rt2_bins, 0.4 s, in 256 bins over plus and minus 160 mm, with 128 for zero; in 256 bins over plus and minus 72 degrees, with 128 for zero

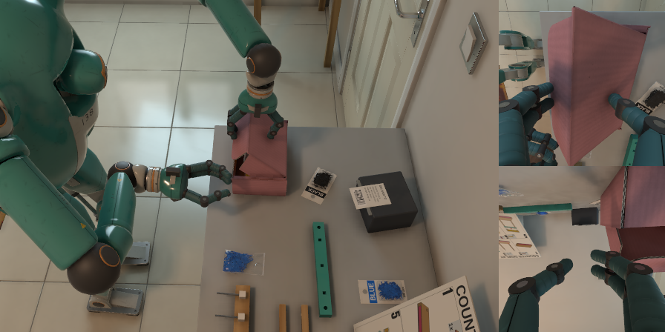R 462 -145 114, 100 -2 -7, 2 100 0, 23, tips 0 -21 145, 12 20 147, -12 20 146. L 525 4 130, -9 0 -100, 100 -1 -9, 73, tips 0 44 145, 12 -45 147, -12 -46 147. Base. Camera 543 -802 1073, -2 60 -80, 100 3 0

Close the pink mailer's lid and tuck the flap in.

0 133 110 132 88 137 149 208 128 128 128 128 128 128 128 128 128 133 128 114 128 122 128 128 128 123 128 128 131 128 128 129 127 128 128 128
